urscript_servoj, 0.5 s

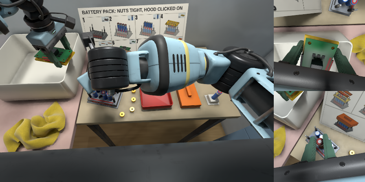R joints 101 6 -80 113 -139 88 60, 457 116 963, 54 36 -76, 62 -78 7, 17. L joints 123 43 -95 89 -85 89 -59, 563 255 961, 1 0 -100, -96 26 -1, 69. Torso joints 407. Base. Head -3 58. Camera 182 -3 1298, 53 -3 -84, -5 -100 0
servoj([1.7612, 0.1085, -1.3922, 1.9671, -2.4337, 1.5298, 1.0438]) # right
rq_move(215) # right
servoj([2.1553, 0.7446, -1.6607, 1.5552, -1.4903, 1.5577, -1.0301]) # left
rq_move(94) # left
set_torso([0.407])
set_base([0.000, 0.000, 0.0000])
set_head([-0.0505, 1.0062])

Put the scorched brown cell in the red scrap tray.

servoj([1.8934, 0.3685, -1.3542, 1.9630, -1.8582, 1.6130, 0.2923]) # right
rq_move(232) # right
servoj([2.1570, 0.7439, -1.6608, 1.5562, -1.4914, 1.5596, -1.0286]) # left
rq_move(114) # left
set_base([0.000, 0.000, -0.0001])
set_head([-0.0500, 1.0045])
